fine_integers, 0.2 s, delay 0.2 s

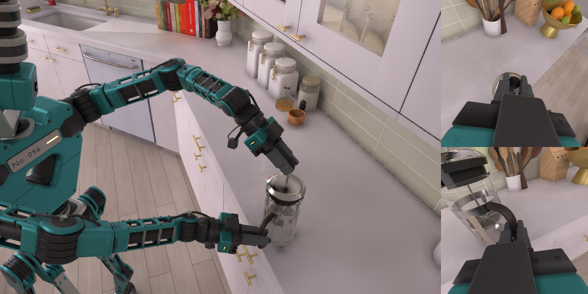R 695 147 95, 88 43 -21, 44 -90 -1, 14. L 713 241 287, 77 -9 -63, -11 -99 1, 24. Camera 819 -361 814, -35 70 -62, 90 44 0
69463,14696,9546,-21825,-4946,-17653,1429,71346,24057,28667,27817,-1391,13242,2433

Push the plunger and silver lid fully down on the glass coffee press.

69453,14689,9555,-21842,-4965,-17665,81,71358,24018,28093,27813,-1384,13246,6
